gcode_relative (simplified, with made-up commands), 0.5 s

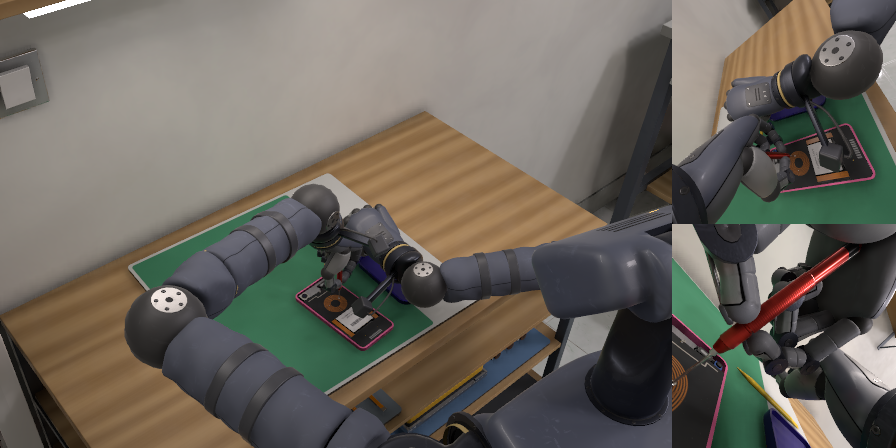R 688 13 835, 77 -5 -64, 62 31 72, 0, tips 35 65 102, 21 42 64, 5 40 64, -10 38 59, -22 38 55. L 562 88 845, -8 17 -98, -60 78 18, 0, tips 18 -36 107, 19 -56 108, 6 -45 63, -11 -43 56, -22 -42 51. Base. Camera -283 470 1796, 69 -31 -66, -39 -92 2

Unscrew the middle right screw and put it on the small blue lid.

T2 G91 G1 X-0.5 Y0.8 Z0.0 A0.1 B0.0 C16.3 S0.0
